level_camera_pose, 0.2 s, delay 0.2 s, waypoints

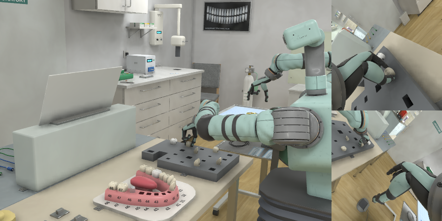R 436 310 1605, 1 100 0, -91 1 42, 48, tips 13 -2 104, 13 80 105, 5 37 62. L 118 508 1517, 0 100 0, 85 0 -53, 9, tips 13 -25 104, 13 -55 105, 6 -36 58. Base. Camera 556, 1 23 97, 100 -2 0
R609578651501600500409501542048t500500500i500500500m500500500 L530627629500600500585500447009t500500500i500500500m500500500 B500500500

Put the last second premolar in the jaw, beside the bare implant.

Rm500500499 L530625629500600500584500445000t501487496i502514496m500500497 B500499500
